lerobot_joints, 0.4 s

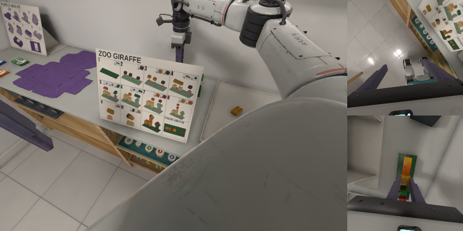R joints 98 42 -101 47 -82 90 -34, 591 -431 133, -1 0 -100, 62 -79 0, 30. L joints 120 39 -86 114 121 -101 78, 346 139 294, 0 0 -100, 0 -100 0, 128. Torso joints 337. Base. Head -37 52. Camera 130 -45 499, 49 -37 -78, -60 -80 0
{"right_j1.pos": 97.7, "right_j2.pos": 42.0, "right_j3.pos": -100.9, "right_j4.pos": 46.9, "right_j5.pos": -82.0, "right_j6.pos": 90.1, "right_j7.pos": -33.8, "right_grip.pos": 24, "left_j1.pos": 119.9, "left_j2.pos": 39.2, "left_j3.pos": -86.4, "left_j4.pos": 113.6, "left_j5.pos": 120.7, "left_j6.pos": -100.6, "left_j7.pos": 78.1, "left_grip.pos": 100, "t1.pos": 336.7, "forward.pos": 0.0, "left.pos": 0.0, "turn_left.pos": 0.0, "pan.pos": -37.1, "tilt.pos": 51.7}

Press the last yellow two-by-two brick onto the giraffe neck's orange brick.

{"right_j1.pos": 97.5, "right_j2.pos": 42.3, "right_j3.pos": -100.9, "right_j4.pos": 47.4, "right_j5.pos": -82.1, "right_j6.pos": 89.6, "right_j7.pos": -33.7, "right_grip.pos": 16, "left_j1.pos": 119.8, "left_j2.pos": 39.2, "left_j3.pos": -86.4, "left_j4.pos": 113.6, "left_j5.pos": 120.7, "left_j6.pos": -100.6, "left_j7.pos": 78.0, "left_grip.pos": 100, "t1.pos": 336.7, "forward.pos": 0.0, "left.pos": 0.0, "turn_left.pos": 0.0, "pan.pos": -37.1, "tilt.pos": 51.6}
